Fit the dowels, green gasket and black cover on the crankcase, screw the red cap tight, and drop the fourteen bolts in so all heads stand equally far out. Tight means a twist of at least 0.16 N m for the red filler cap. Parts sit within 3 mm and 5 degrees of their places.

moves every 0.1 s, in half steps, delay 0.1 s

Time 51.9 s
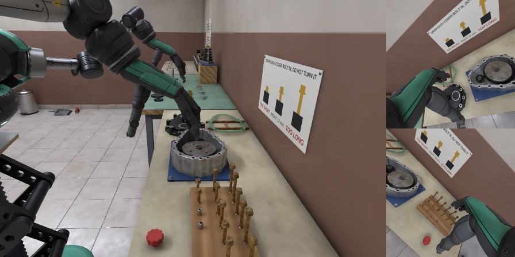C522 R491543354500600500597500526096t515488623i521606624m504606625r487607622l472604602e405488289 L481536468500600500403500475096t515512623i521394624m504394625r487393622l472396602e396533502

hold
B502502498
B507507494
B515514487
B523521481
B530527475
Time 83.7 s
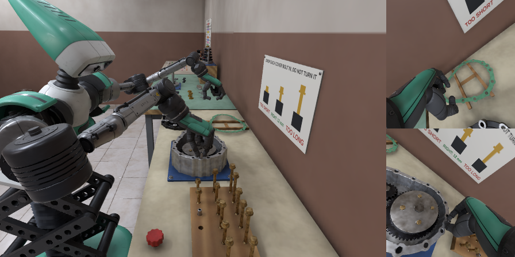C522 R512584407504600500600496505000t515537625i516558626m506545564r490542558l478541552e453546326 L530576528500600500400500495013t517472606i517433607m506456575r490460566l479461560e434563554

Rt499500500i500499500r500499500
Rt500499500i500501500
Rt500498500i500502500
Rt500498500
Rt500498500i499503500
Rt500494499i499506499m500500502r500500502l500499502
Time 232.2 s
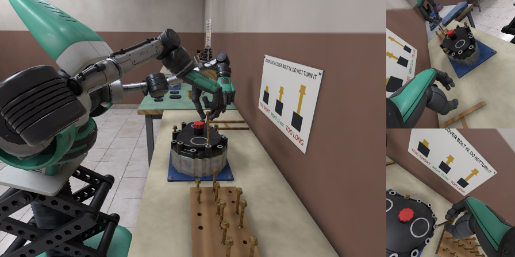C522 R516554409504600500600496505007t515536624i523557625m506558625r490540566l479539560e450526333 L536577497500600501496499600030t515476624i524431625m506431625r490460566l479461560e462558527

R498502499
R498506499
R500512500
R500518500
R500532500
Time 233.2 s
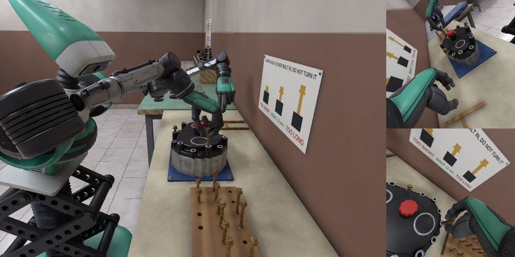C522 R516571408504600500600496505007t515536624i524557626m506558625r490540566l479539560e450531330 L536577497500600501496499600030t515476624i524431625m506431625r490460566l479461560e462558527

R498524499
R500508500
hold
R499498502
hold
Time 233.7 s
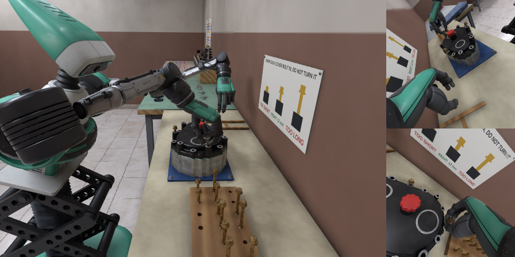C522 R516574408504600500600496505007t515536624i524559626m506558625r490540566l479539560e451532330 L536577497500600501496499600030t515476624i524431625m506431625r490460566l479461560e462558527

hold
hold
hold
hold
Rt500499500i499499499m501500500
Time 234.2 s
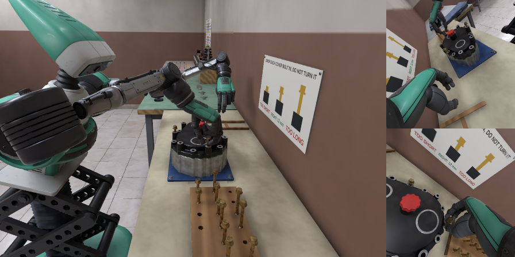C522 R516574408504600500600496505008t515536624i525559626m506558625r490540566l479539560e451532330 L536577497500600501496499600030t515476624i524431625m506431625r490460566l479461560e462558527

Rt500493500i499505499m501506500
Rt500491501i499507500m501508500
Rt500493500m500507500
Ri500503500
hold
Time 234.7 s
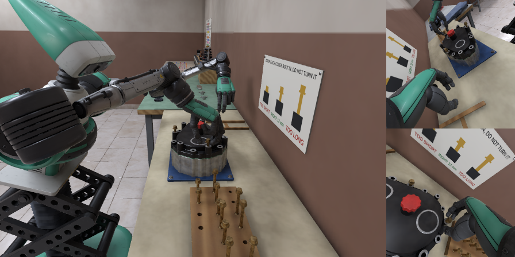C522 R516574408504600500600496505023t515528624i524566626m506566625r490540566l479539560e451532330 L536577498500600501496499600030t515476624i524431625m506431625r490460566l479461560e462558527

hold
hold
hold
R500484500
R500460500
R503456481
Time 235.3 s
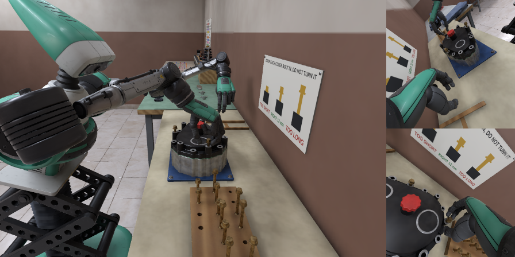C522 R516572408504600500600496505024t515528624i524566625m506567625r490540566l479539560e450531330 L536577497500600501496499600030t515476624i524431625m506431625r490460566l479461560e462558527

R508470454
R514496425e465522460
R517516409e456530453
R518532405e455536454
R517538409
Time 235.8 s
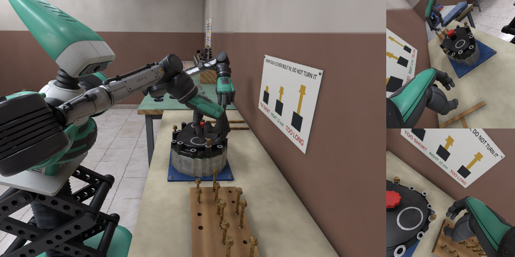C522 R519569393505600500600495505024t515528624i524566625m506567625r490540566l479539560e442536321 L536577497500600501496499600030t515476624i524431625m506431625r490460566l479461560e462558527

R511550431
R506564465
R501566490
R499554502
R500534500
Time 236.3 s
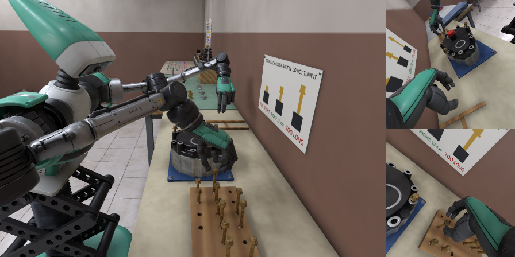C522 R521583382504600500600496505024t515528624i524566625m506567625r490540566l479539560e438544316 L536577497500600501496499600030t515476624i524431625m506431625r490460566l479461560e462558527

hold
hold
R499498502
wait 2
Rm500499500
R498500499t500505500i500495500m500495500
R496500499
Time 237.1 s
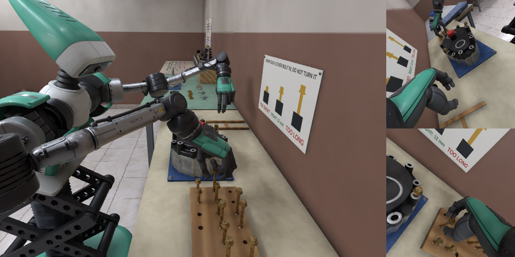C522 R521586382505600500600495505023t515528624i524566625m506566625r490540566l479539560e438545316 L536577497500600501496499600030t515476624i524431625m506431625r490460566l479461560e462558527

Ri500495500m500495500
Rt500504500i500495500m500495500
Rm500496500
Rt500503500
Rt500503499i499498499m500497499r500500499
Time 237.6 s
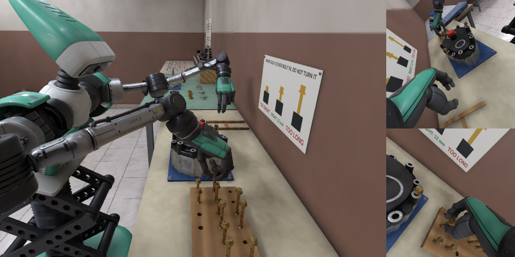C522 R520587382505600500600495505009t515534624i524558625m506558626r490540566l479539560e437545316 L536577497500600501496499600030t515476624i524431625m506431625r490460566l479461560e462558527

Rt500501500i500499500m500499500
Rt500502499i500498499m500498499
R500484500t500505498i500497499m500497498r500500498l500500498
R500458500t500500501i500501500m500501500r500500501l500499500
R500426500t500500501i500501500m500499500r500500501e501470508
R499404502t500504499i499498500m500498500r500501499l500500499
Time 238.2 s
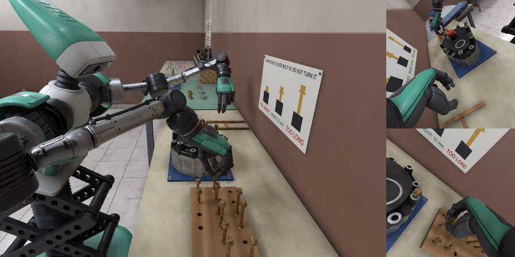C522 R521582382505600500600495505004t515537624i524556625m506556624r490540565l479539559e437543316 L536577497500600501496499600030t515476624i524431625m506431625r490460566l479461560e462558527

R500390503t501510496i499495498m500496498r500500497l501500497
R498384509t500507497i499496499l501501497
R498390527t500502499i500498499m500498499r500500497l501501497
R496404557t500503499i499497499m500497499r500500497e529442543
R493430589t501506499i499496499m500496499l500500498
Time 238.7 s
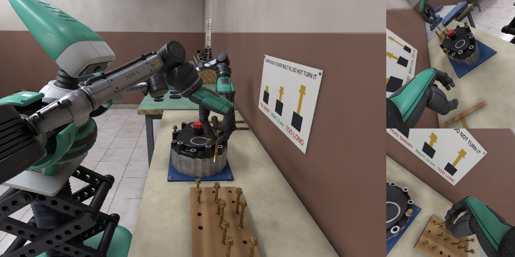C522 R520555385505600500600495505000t515540623i524555624m506554624r490540562l479540556e442532323 L536577497500600501496499600030t515476624i524431625m506431625r490460566l479461560e462558527

R491454607r500500497l500500498
R490474617l500500498
R491482619t500504498i500498499m500498499r500501497l500501498e543456576
R490484620t500502500i500498500e538456582
R490482620t499500500i500499500m500499500r499502499e534460587
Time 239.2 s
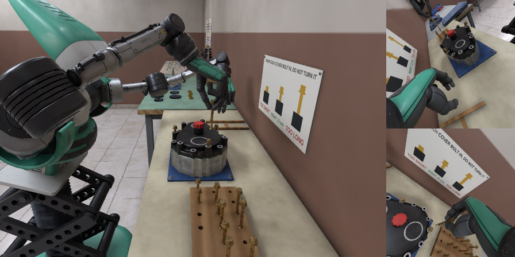C522 R518546413504600500600496505000t516540623i524555624m507554624r491541558l479540552e452519341 L536577497500600501496499600030t515476624i524431625m506431625r490460566l479461560e462558527

R490480620t499500500r499501501l500500501e532464592
R490480620i499500500m499500500r500500502l500500502e525466597
R490482620t500499500r500499503l500500503
R490484620i500501500r500499503
R491486619r500500503l501499502
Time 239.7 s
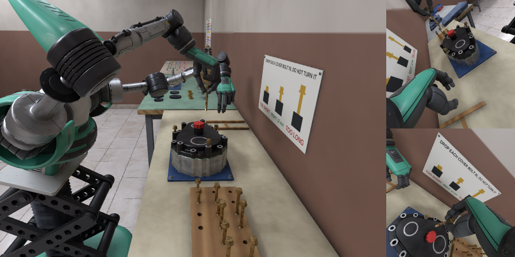C522 R515541443504600500600496505002t515538624i523555625m506554625r490541560l478540555e459512366 L536577497500600501496499600030t515476624i524431625m506431625r490460566l479461560e462558527

R490492617m501500500r500500502l501499502e505490609
R491520597i500501500m501502500e503498586
R494562563r500500501l500500501e509512545
R498584530i500499500m500499500r500500501l500500501
R501576508501500498500i500501500m500501500
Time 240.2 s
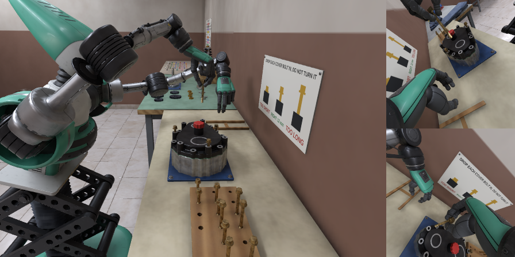C522 R513548466504600499600496505004t515537624i523556625m507556625r490541563l479539557e461513384 L536577498500600501496499600030t515476624i524431625m506431625r490460566l479461560e462558527

R500546500
R498520499i500499500m500499500r500500501
Ri500499500m500501500
Rt500503499i500498499m500499499r500500499
Ri500498500m500498500l500500499
